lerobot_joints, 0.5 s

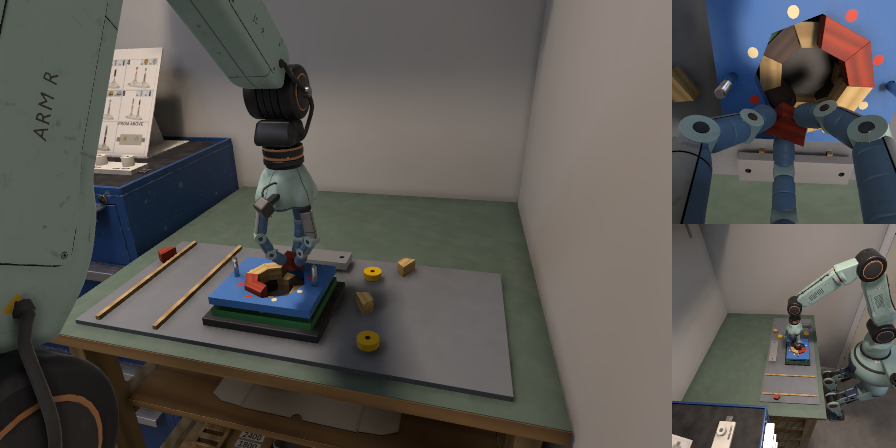R joints 1 12 108 0 50 -64, 424 -7 96, -1 0 -100, 46 89 -1, 19, tips 0 -16 146, 15 9 146, -16 9 146. Torso joints 190. Base. Camera -138 -256 417, 87 27 -41, 28 -96 -4
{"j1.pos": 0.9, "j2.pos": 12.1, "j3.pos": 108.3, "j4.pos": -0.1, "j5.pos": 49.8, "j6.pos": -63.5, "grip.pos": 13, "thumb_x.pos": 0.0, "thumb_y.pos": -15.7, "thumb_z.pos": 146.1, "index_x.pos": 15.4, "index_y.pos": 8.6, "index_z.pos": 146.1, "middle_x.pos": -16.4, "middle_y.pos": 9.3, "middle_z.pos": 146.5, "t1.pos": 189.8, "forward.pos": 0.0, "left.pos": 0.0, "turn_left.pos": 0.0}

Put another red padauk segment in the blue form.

{"j1.pos": 0.3, "j2.pos": 13.7, "j3.pos": 108.5, "j4.pos": -0.2, "j5.pos": 48.1, "j6.pos": -62.9, "grip.pos": 3, "thumb_x.pos": 0.0, "thumb_y.pos": -14.7, "thumb_z.pos": 146.1, "index_x.pos": 8.5, "index_y.pos": 7.9, "index_z.pos": 143.7, "middle_x.pos": -8.4, "middle_y.pos": 7.3, "middle_z.pos": 143.5, "t1.pos": 189.8, "forward.pos": 0.1, "left.pos": 0.0, "turn_left.pos": 0.0}
